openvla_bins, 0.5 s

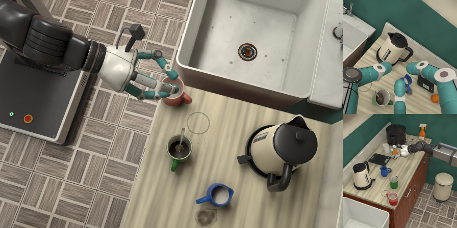R -4 -59 667, 87 28 41, -19 95 -25, 25, tips 0 -22 146, 17 10 146, -17 10 146. Camera 1074, -1 -25 -97

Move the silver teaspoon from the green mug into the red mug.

129 129 130 129 129 129 51 128 128 128 128 128 128 128 128 128
